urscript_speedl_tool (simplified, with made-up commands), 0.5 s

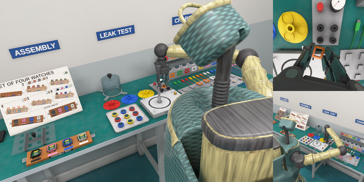R 113 601 1140, 1 100 1, 99 -1 14, 33. Base. Camera 1459, -5 49 87, 99 11 0

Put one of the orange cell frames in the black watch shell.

speedl(in_tool([-0.013, -0.164, -0.003, 0.00, 0.00, 0.27]), a=5)
rq_move(188)
set_base([0.000, 0.000, 0.000])
